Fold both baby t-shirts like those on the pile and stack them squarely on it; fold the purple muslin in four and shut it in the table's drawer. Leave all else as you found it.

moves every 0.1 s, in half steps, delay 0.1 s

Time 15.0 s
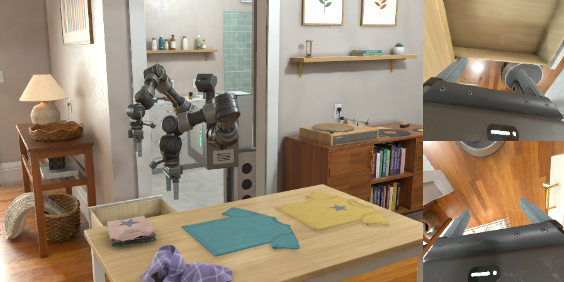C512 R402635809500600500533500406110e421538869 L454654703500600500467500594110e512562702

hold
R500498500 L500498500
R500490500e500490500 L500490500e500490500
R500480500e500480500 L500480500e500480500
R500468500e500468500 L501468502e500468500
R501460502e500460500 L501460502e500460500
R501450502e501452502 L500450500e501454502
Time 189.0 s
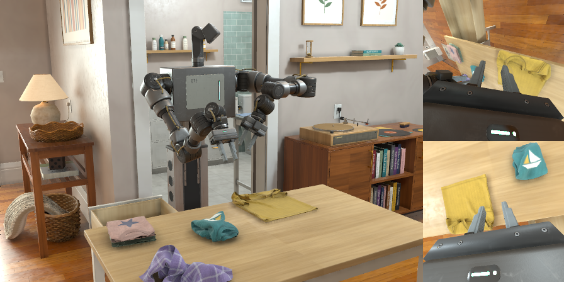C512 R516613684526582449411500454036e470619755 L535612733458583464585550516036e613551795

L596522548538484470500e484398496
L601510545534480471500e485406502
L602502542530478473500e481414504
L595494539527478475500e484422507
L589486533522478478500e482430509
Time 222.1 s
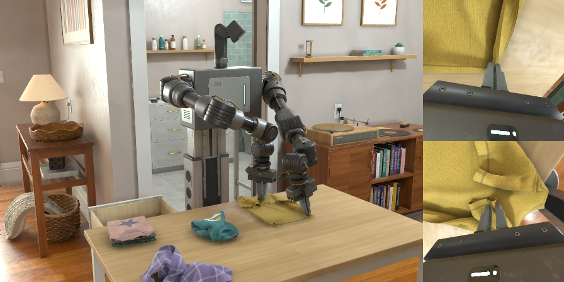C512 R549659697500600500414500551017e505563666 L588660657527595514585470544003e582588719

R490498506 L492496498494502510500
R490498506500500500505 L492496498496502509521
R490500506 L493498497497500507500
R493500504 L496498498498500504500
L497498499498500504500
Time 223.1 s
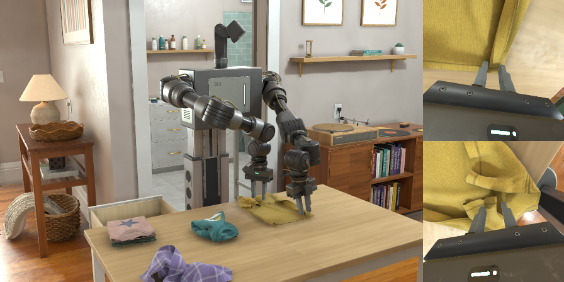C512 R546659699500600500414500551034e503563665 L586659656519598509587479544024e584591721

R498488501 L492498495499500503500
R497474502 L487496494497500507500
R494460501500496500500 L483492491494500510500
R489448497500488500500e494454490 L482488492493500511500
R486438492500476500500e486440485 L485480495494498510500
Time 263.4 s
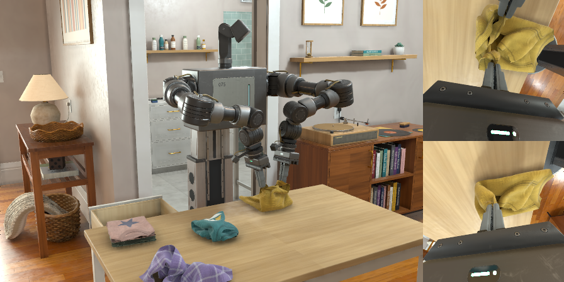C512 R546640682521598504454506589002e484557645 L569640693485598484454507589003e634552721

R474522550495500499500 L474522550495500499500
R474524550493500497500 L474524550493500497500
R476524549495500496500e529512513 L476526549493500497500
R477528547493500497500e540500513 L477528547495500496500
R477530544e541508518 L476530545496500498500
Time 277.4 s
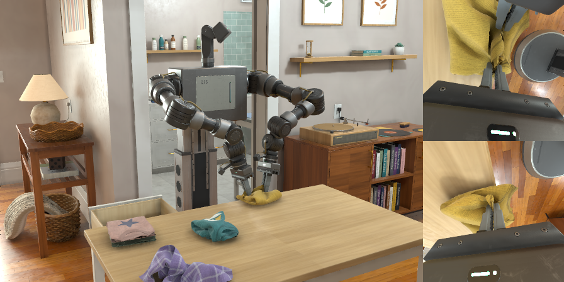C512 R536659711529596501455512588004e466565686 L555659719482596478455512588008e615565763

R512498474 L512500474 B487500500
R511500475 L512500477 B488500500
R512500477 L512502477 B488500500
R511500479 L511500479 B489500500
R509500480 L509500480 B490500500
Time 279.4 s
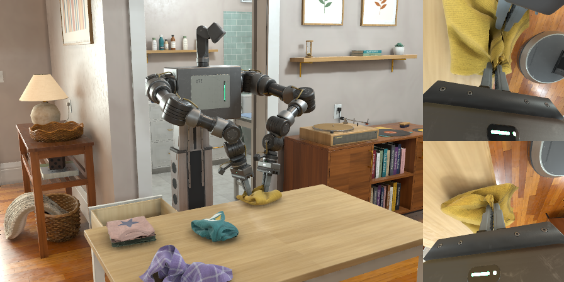C512 R536658710529596501455513588004e462564698 L555658719482596478455512588008e607564773

R501468483491500496500 L509468488490500494500
R503458477488500496500 L513458483487500494500
R504452472487500494500 L516452479486500492500
R508452470487500494500 L518452475486500492500
R511452468487500494500 L517454474487500494500
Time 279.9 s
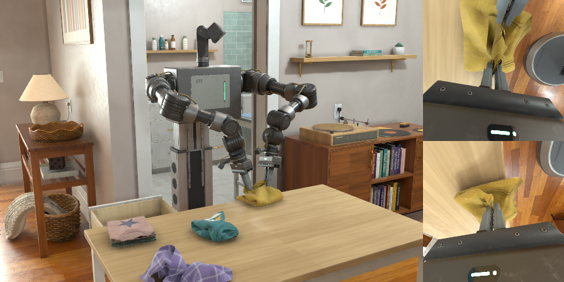C512 R537649705533594492456523587004e459558696 L558649715487594469456523587007e610558774

R514456468490500494500 L516456472490500494500
R516456467490500494500 L518456471491498496500
R516456465490500494500e501466497 L519456465490498494500e498466497
R516458465490500494500 L519458465490500494500
R517462466491500496500 L515462466491500496500
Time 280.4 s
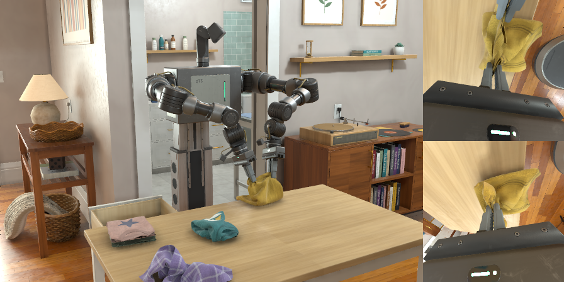C512 R540639697537592485457532584004e459552695 L562639709491592461456532584007e610552774

R516468472493500497500 L512468470493500497500
R513476478495500499500 L512476477
R509486488496500498500 L507484484496500498500
R505492492
hold
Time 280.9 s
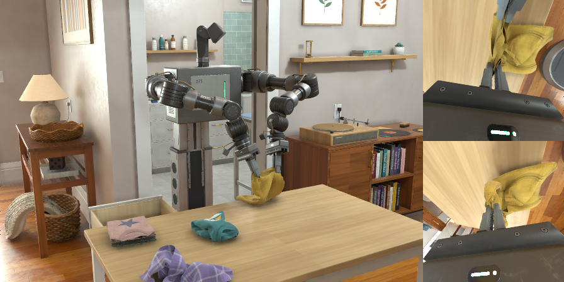C512 R544632691539590480458537583004e460547695 L565632702494590456457537583007e610548773

R500498500 L500498500
hold
hold
L500500500e504512502
Le506528506
Le508546509
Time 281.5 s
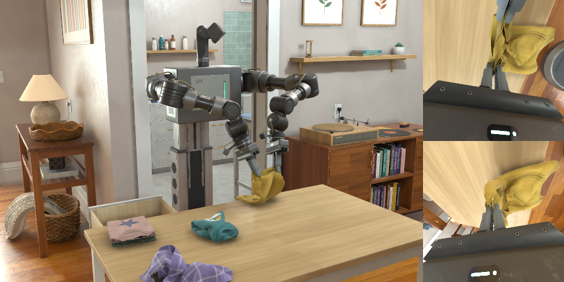C512 R544632691540590480458537583004e460547695 L565632702494589456457538582007e610548773

R500500500 Le506556510
Le504560511
L500500500e502556511
R498500501 L498500501e498548508
R497504507497500499500 L497504507497500499500e500530507
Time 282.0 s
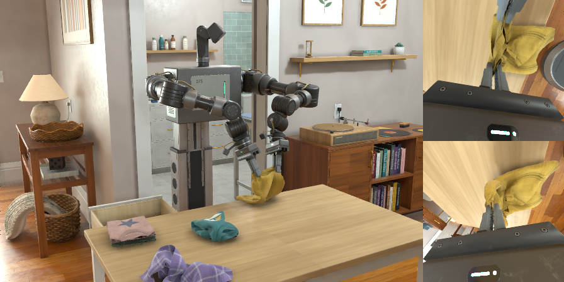C512 R544632691540590480458537583004e460547695 L565632702494590456457538582007e611561776

R492506514495500499500 L494506513496500498500
R487512522492500495500 L490512522492500495500
R482518529490500494500 L485518530490500494500
R480524533487500494500 L481522535488500496500
R479528536484500493500 L481526535484500493500
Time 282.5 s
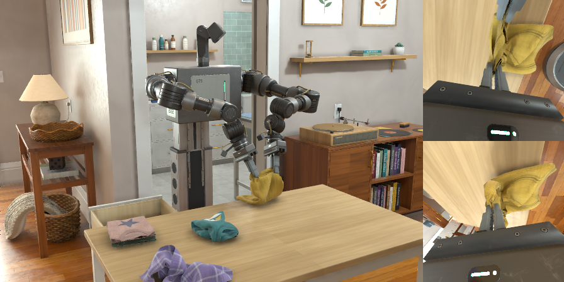C512 R542634695542588476459542581004e458549695 L563634706496588452459542581007e612566778

R481530535483500491500 L483530534483502491500
R484530533480500491500 L484532533480502491500
R485532530479500489500e502534503 L484532533478500490500
R485534530478500490500e505540504 L485534530478500490500
R485536530478500490500e501550506 L483536531478500490500
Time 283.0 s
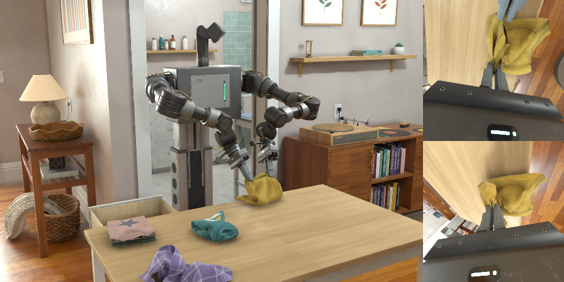C512 R537641703548580463462556573004e457557695 L559641714502580440463556574007e614576784

R485534530479500489500e498550508 L486534527479500489500
R489530525479500489500e501540506 L487528524479500489500
R490526522479500489500 L486524520479500489500
R492524521480500491500 L484524521480500491500
R490522518483500491500 L488522519482500492500
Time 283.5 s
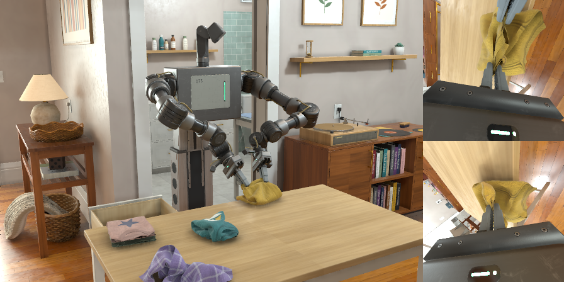C512 R534649709555567450468572562004e458568697 L555649720509568427468571562007e615585790

R491520517484500493500 L489520516484500493500e448434412
R490524515487500494500e586472528 L494518510484500493500e432460417
R492524514488500496500e610470544 L493514504485502495500e447528466
R496514505487500494500e618474558 L503512505487500494500e466580513
R499510503488502496500e589506556 L510512508488498496500e470586525
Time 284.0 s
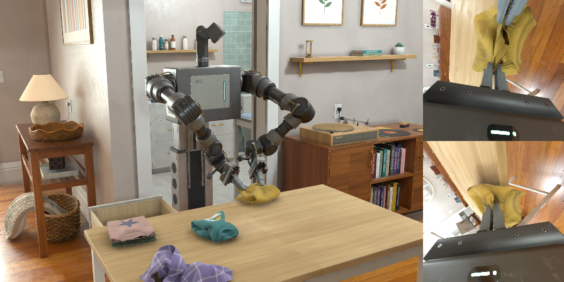C512 R531655713559557443473580553004e476563703 L552654723512557419474581553006e605578776

R500510504488502496500e554536544 L509514507488498496500e462568511
R496512500489502497500e519548524 L497512499488498496500e467560511
R496512500492502495500 L493512497490498494500e476558522
R496508500495502496500 L497506499e485540518
L503504501495500499500
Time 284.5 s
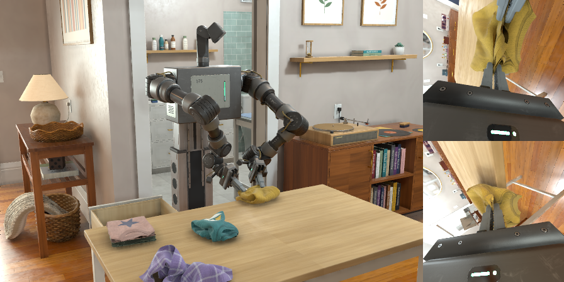C512 R531657714561550438476586545004e490567714 L553657725515550415477586546006e599595781

R501500502 L503500501
hold
hold
hold
hold
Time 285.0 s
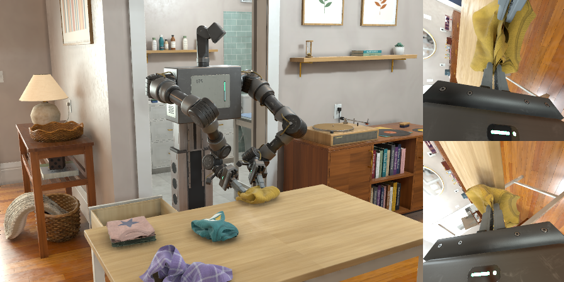C512 R531658714561548437477587544004e489569713 L553658725515548414478587544006e598598783

L493498500498500501510e504528526
L484496500497500499527e504562561
R500500500 L470496508492500498500e495606605
L481494518487500494535e478624639
L489496537485498490500e464614635
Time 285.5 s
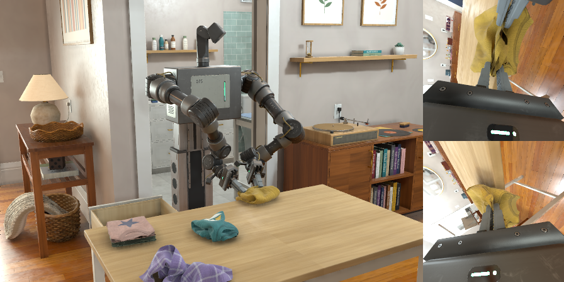C512 R531658714561548437477587545004e489569713 L550657725515547413478587543023e598608793

L489496548482498490519e457588616
L481498546480500491500e456566594
L485504537479498489525e461550579
L489520525477498488500e463538564
L491538517474500488530e461532556
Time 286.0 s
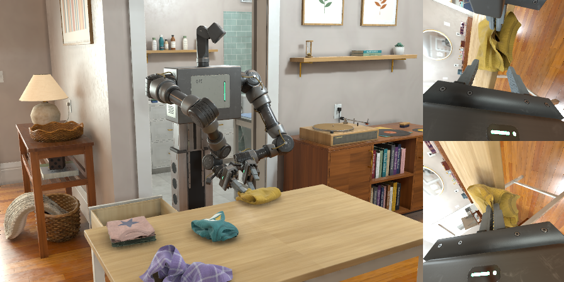C512 R531658714561548437477587545004e489569713 L546657734519533408485594531070e589629819

L494546510471500487500e459530548
L498542504474500488500e456526540
L503530489478500490500e462520525
L512518477482500490500e470512516
L513510476487502494500e481508507
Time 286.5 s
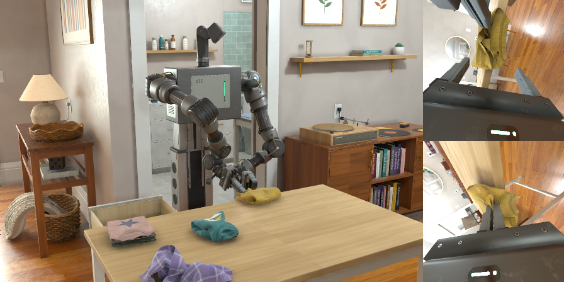C512 R531658714561548437477587545004e489569713 L545666736521511403495599510100e578636830

L510506482492502495500e488504503
L504502491e494502501
hold
L500500500
hold
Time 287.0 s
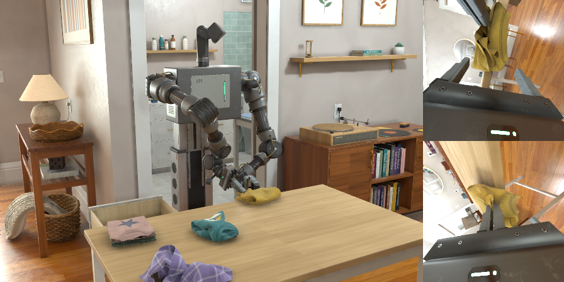C512 R531658714561548437477587544004e489569713 L547667732521503402499600503100e575637831

hold
L501500497
L503500493
L506500490e495502503
L506500490e494504506
L506500490e494504506
